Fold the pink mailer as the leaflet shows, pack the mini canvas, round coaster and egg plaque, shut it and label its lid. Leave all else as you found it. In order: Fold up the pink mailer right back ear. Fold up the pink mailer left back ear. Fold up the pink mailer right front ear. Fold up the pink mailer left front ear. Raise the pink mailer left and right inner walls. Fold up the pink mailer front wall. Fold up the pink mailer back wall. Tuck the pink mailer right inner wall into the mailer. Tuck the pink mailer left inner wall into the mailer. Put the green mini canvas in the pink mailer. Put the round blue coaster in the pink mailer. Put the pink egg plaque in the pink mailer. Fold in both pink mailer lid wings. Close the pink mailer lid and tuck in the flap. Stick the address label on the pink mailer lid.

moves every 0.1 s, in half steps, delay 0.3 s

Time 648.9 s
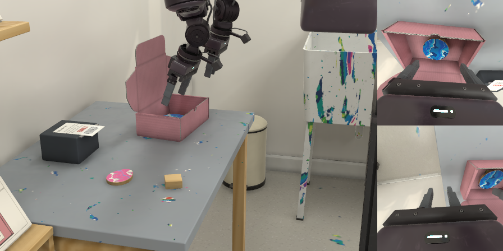C520 R515614689476597508467499406035e586523727 L486618637466593515460500408105e498531559

L471506383500496500500e522486393
L473506384500496500503e531482398
L473504384500496500500e540484402
L471504383500494500500
L470504382
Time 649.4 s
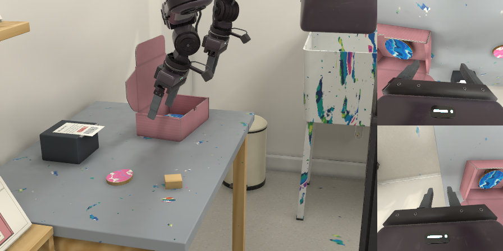C520 R515614688476597508467500406035e586523728 L478618605465593514464500407105e500527528

L471506383500496500500
L471504383500494500500
L470504385
L470504385500496500500
L479504412
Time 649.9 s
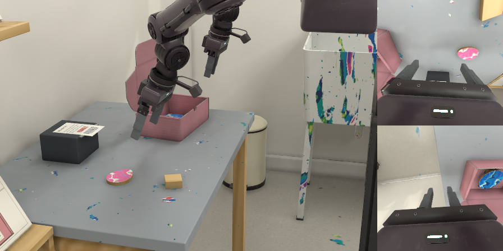C520 R515614688476597508467500406035e586523728 L469620573465593513468501405108e515523501

L491500458499498502500
hold
hold
hold
hold
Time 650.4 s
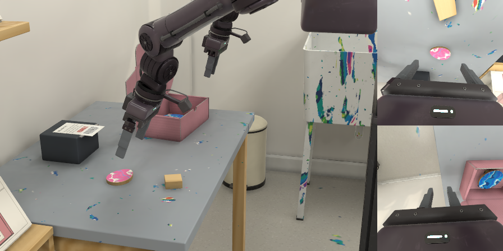C520 R515614688476597508467500406035e586523727 L463621551464593512470501405108e528521489

hold
L505498503e489494510
L504498505e490492505
L502498504500500500500e493498503
Le495502504
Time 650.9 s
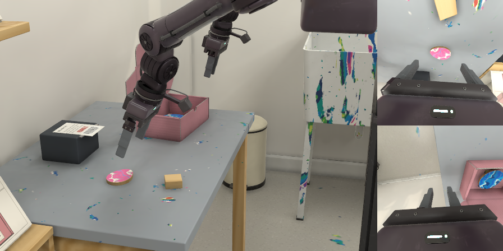C520 R515614688476597508467500406035e586523727 L463621551464593511471500404108e528521489

hold
L500500500
L489528502500510500500
L476564504500520500500
L472580506500518500500
L473576509500512500488
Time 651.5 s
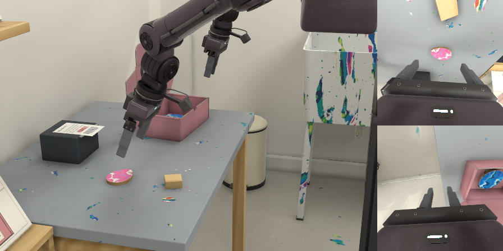C520 R515614688476597508467500406035e586523727 L464621552464593511470500404108e527520490

L480554508
L491530506
L499512502
hold
hold
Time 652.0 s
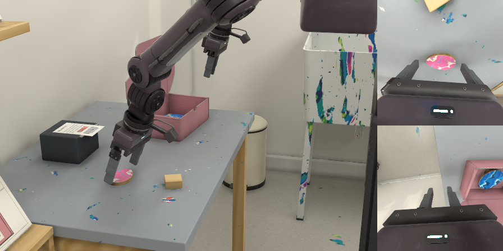C520 R515614688476597508467500406035e586523727 L456640554467593516458500409107e518527498

L502498501500500500480
hold
hold
hold
hold
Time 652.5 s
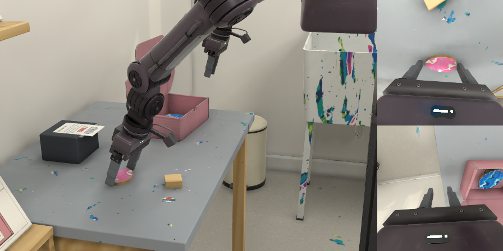C520 R515614688476597508467500406035e586523727 L456641554466593516459500409082e517528499

hold
L504470508
L509442523
L519424551e496476499
L531422577e483480515
L532424593e472486527
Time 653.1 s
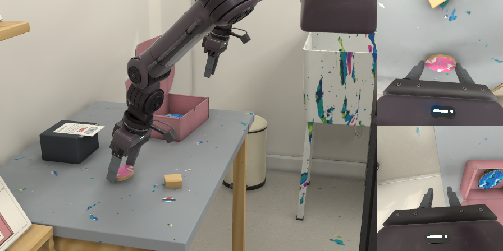C520 R515614688476597508467500406035e586523727 L456637555466593516459500409079e518527498

L534434601e461488541
L537454608
L538474613499500502500
L540490617
L542496618e449516603
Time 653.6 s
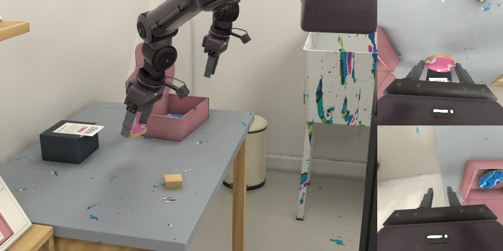C520 R515614688476597508467500406035e586523727 L464618579466593516459500409079e514522502

L542500618e455512612
L542500618e465514616
L541500616502498501500e477516619
L541500616
L540506615
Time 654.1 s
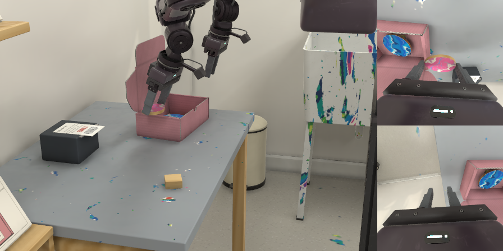C520 R515614688476597508467500406035e586523727 L475616611466593515459500409079e500525527

L535522607500500500500
L522560572e517536583
L506590530e519540548
L498578506
L498546496
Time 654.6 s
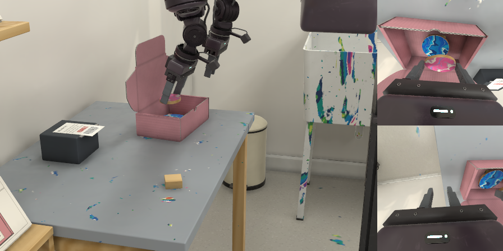C520 R515614689476597508467500406035e586523728 L485620643465593515460500408079e498531560

L499518494
hold
L502500497
hold
R501498498502496501500
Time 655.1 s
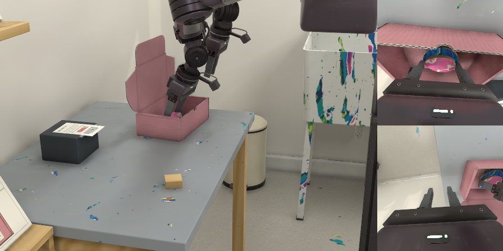C520 R515614688476597508467500406035e586523727 L485635645465593515460500408079e501538566

R501492496503470502500
R500488493508440503500e517488507
R500486493509428504500e519482508
R499486494509426504500
R499486494509426504500
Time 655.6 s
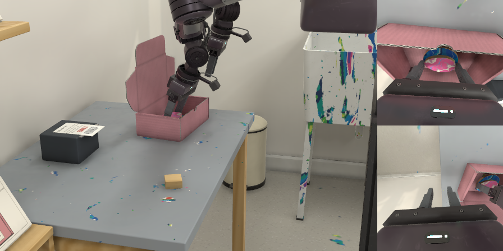C520 R515613688474596506483501402035e588523728 L485635645465592515460500409079e501538566

R500486493509426504500
R501486491508426505500
R500486493508426505503
R502488494510424507500e506490502
R502490494509426508505e506490502
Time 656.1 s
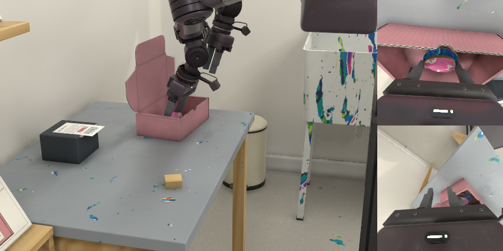C520 R515610687470595494551510414035e594520730 L485635645465592515460500409079e501538566

R503490492508426510500e506490502
R503490492510426511500
R503490492508426513500
R503490492507426512505
R503492492507428512500
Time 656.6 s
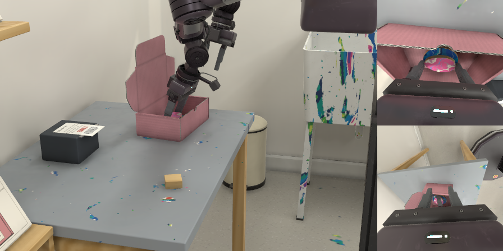C520 R515607686472594480593521469040e597517730 L485635645465592515460500409079e501538566

R503492492507428514503 L501500498500500500516
R503490492509426515500e483486496
R502488494509426515500e478480497 L502494497
R499486494508428517500 L506466494
R498484496508430520500 L508432491500502500500
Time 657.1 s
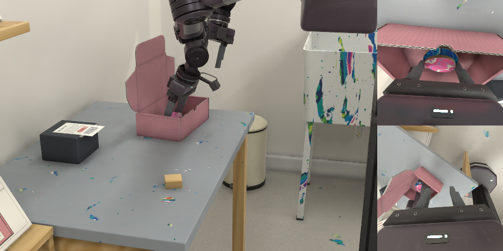C520 R515605684478593470590532530048e597516730 L485635645465592515460500409079e501538566

R496480499511430524500 L506408476500512500496e481450466
R492476502510432528500 L501398455498526499484
R489476502509432530500 L483412427497548498500
R489478502510432528500 L466432402495566497476
R484478502510432528500 L460440390495574497500
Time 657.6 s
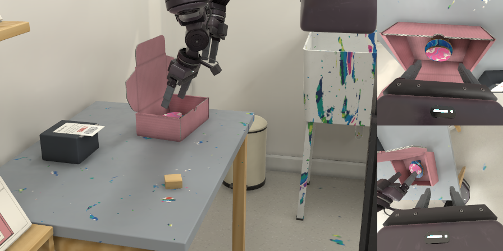C520 R514601684483592465536539585048e593512730 L486619641466593517454500411095e499532561

R482478502509432530500 L460442390495578497488e527446374
R478482507509432530500 L460442397494578498500
R472486510509432530500 L459444409494576498496
R455496514509432530500e452482485 L452456449494576498500
R439502517511432531500 L442466498492576497500
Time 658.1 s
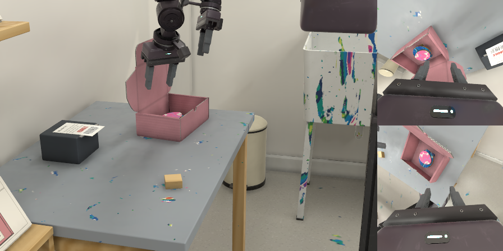C520 R509595685482590461467531589048e593509729 L476601614484594529409498458055e500516526

R429508521512438529500 L435478544492572497500
R429512521510442525500 L436486573495566497500e465468649
R451508516507458519500 L456490560497546498500
R482498505 L482488527499520502500
hold
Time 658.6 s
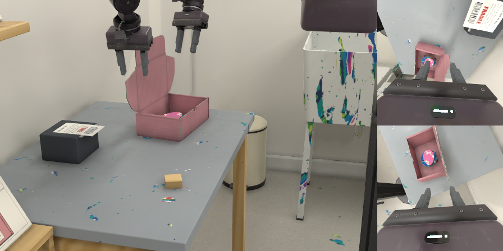C520 R494595690482589459415507552048e580505725 L461591611508596527404500527050e499508529

R507494493502500501500
R503498495
hold
hold
hold
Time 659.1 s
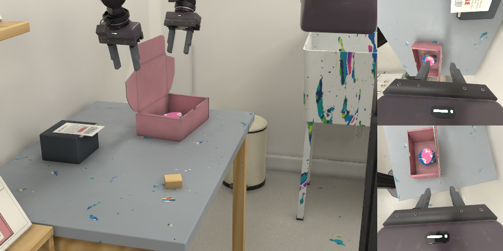C520 R489596691482589458408501540048e574504722 L457590617512596525409500541050e497504544

R503500499 L501500498
L502500497
R501498498
hold
hold
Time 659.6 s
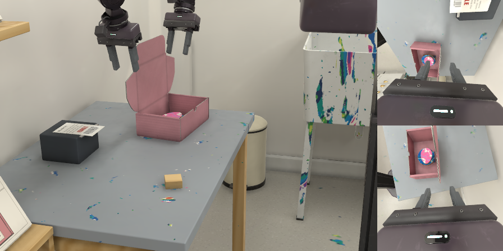C520 R489596692483589458408501540048e574504722 L456590617512596525409501541050e497504544

R497524483499500502487 L506528506502498501485
R490550467501500503472 L510556511501498503470
R489556466 L508562513
R490546475500500500464 L507550512500500500462
R495530485 L506532506
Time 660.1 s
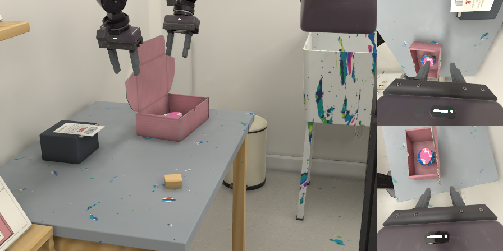C520 R488600689482589458408500540048e573506721 L457595618511596525408500540050e497506544

R501512491 L505514503
hold
R504498498
hold
R501498498500500500488 L502498497500500500488
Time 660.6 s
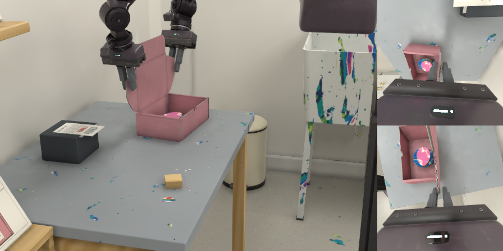C520 R486609685482589458408500540012e568511719 L458605621511596525408500540012e496512548

hold
hold
hold
hold
L501500498
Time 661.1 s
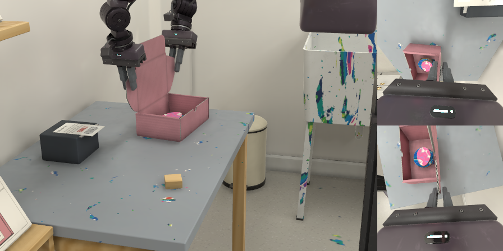C520 R486609685482589458408500540007e568511719 L458605620511596525408500540012e496512548

R505498496500508500500 L504500498502490501500
R512498493500524500500 L508500496502476501500
R515498491500534500500 L512500496500466500500
R517498489500538500500e526506515 L515500495500462500500
R516498487498538499500e521502511 L514500497500462500500
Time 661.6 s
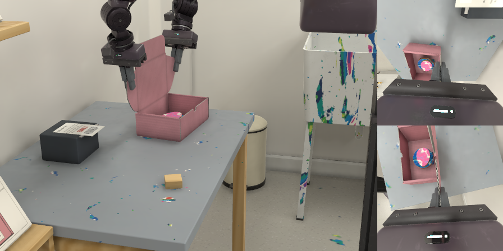C520 R486609685481589459409500542002e568512720 L458605620510596525407500537002e496512547

R514498485498538499500 L511500498500462500500e499506487
R513498484500538500500 L513500499500462500500
R511500483499538502500 L513500499500462500500
R511500483499538502500 L514500500502462501500
R511498483499536502500 L514500500502462501500
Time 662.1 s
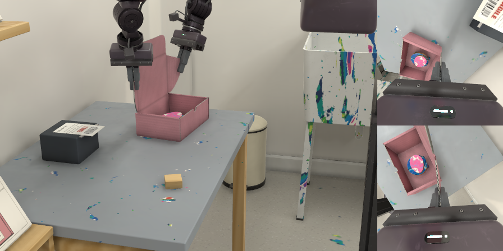C520 R490609682467589469432500574002e577513724 L461605620500596527400500500002e497514539

R512500482499536502500 L513500502502462501500
R509500482499538502500 L513500502502462501500
R508500481499538502500 L512500503502462501500
R506500480501538503500 L514500504502462501500e498504511
R506500480501538503500 L514500504502462504500
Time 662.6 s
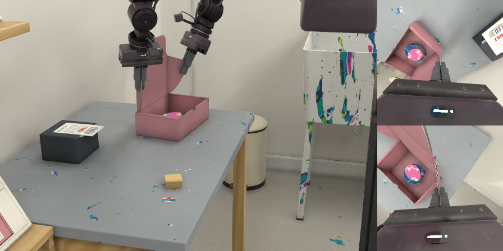C520 R493609678457589484463499593002e581515726 L464605620489596526407499464002e497517535

R506500480501536503500 L514500504502462504500
R506502480499536504500 L514502504504462505500
R504502479500536507500 L514502504506464506500
R504504479500536507500 L514502504507464507500
R504504479501536510500e455514470 L516504505506464509500
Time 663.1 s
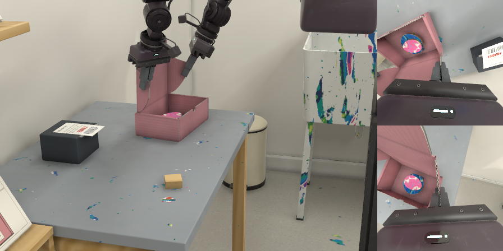C520 R494610673451587501499498600002e576518724 L467605622478595522426498432002e497519536

R504506479501536513500 L516504505510466511500
R504508479501532517500 L518506502512468515500
R508512481505526522500 L519510500513472520500e500514507
R513518484507518529500 L521514497516482527500
R513520487510508533500 L522518495515492531500
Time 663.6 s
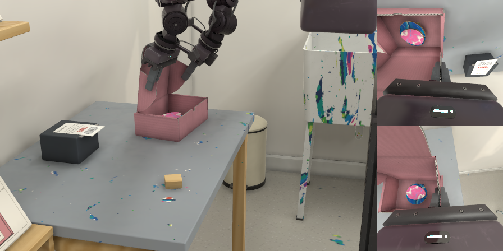C520 R495611668446582518530499595002e565522717 L471606623465592518451499413002e497523538

R514522490512502532500 L522518493514500533500
R514522493513498528500 L519518493512504532500e505504484
R512520496514494526500 L516518494509504530500e497490501
R508514498511494519500 L509512494507502522500
L504506498
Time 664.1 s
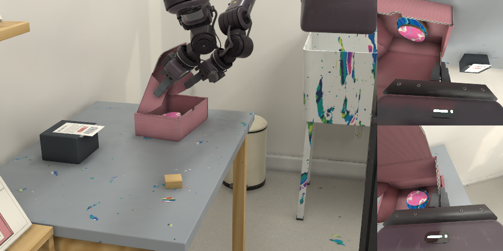C520 R497617664428560534544502590002e559530711 L476611622438574526463502407002e498528535

hold
L502500501499500502500
R503500499
hold
hold
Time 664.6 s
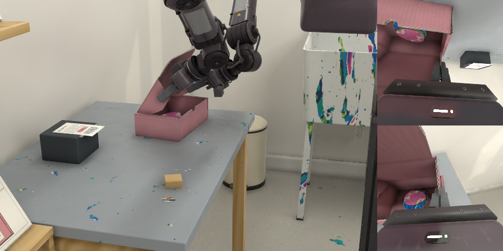C520 R498619664421549536541501591002e551526703 L478613621430565530462502407002e498525535

hold
L501498498
hold
hold
L500496500500500500518
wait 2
L503498499
hold
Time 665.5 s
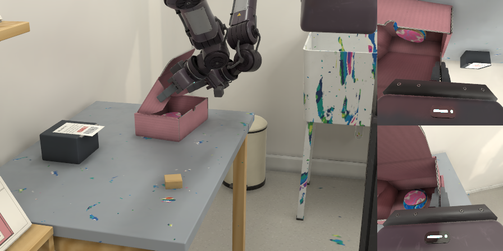C520 R498619664421549535541501591002e551526703 L478613621430565530462501408002e498525535

L503500499
L507494497497500501500
L529464481493508500500
L546436466489518498500
L529436459480532494500e516448436
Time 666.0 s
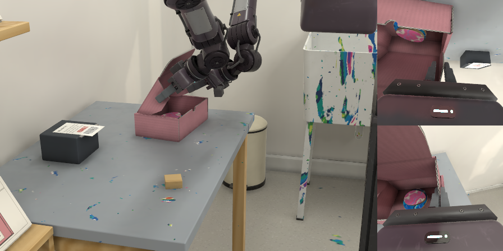C520 R498619664421549535541501591002e551526703 L478613621430565530462501408020e498525535

L499448461471544493503e521426439
L486454467468550491500
L485456476466552490509
L484456487465552491500
L485456497465552491517
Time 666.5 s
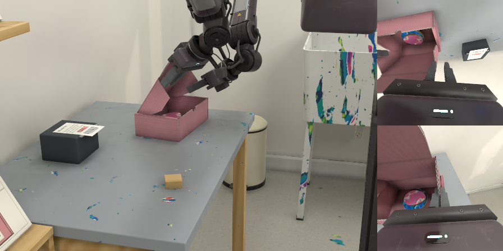C520 R498619664421549535541501591002e551526702 L483599612442573535437487423020e502515521

L488458507468550491500e496452524
L490460512468550491506e491450539
L492464523465550491500
L495470537465550491506
L498478554468550491500
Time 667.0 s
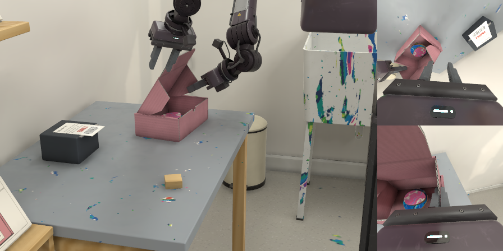C520 R498619664421549535541501591002e551526703 L479587610466589532408476469043e505501517

L501486568468550491506
L504492582469548492500e493474649
L510498595471544493500
L519510603481528497500
L528522600494510498500
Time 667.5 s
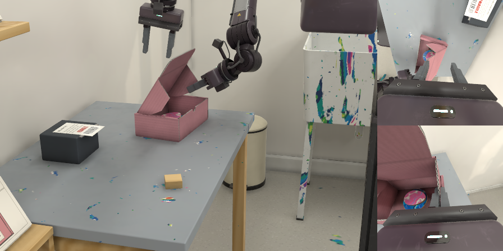C520 R498619664421549535541501591002e551526703 L477581624486598513404483523055e500491541

L532526557500502500500
L533526505
L530524484
L525522483502500501500
L522528488502500501500e496508495
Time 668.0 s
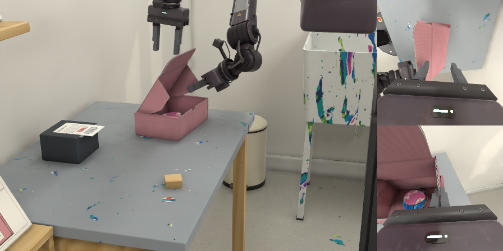C520 R499619665420549535541501591002e550526702 L483586646491600503409490541055e503492573

L522534488502500504500
L522540488
L522546488502500504500
L513542492503500507500
L503538495502502508500
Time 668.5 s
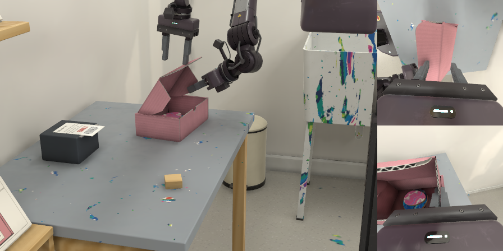C520 R499619664420549535541501591002e550526702 L489593642488599505409487541055e502494571

L494532498502500508500
L487530501504500508500
L483526503504500508500
L483520503503500507475
L489520502
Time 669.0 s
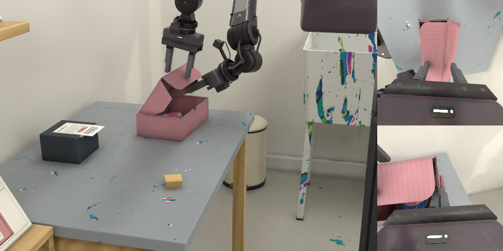C520 R499619664420549535541502591002e550525702 L490602642482598507411481540055e501499571

L496520499
L497512498
hold
hold
hold
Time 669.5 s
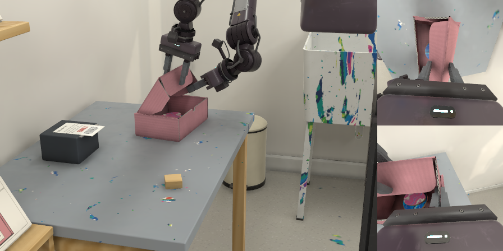C520 R498619665421550535541501591002e551526703 L487607643479597509411477540036e500502572

hold
R501498498500500500514
hold
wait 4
R501498498
hold
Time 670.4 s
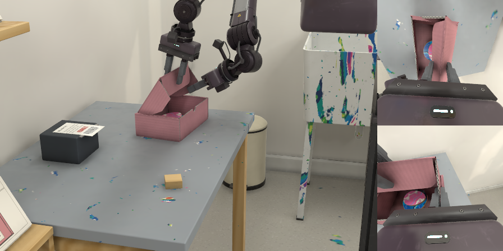C520 R499619664420549535541501591003e550526702 L486607644478597510411476540032e500502572

R512494493
R534484484
R550478478498500496500
R552476475496502488500
R544480491494502480500 L502504497
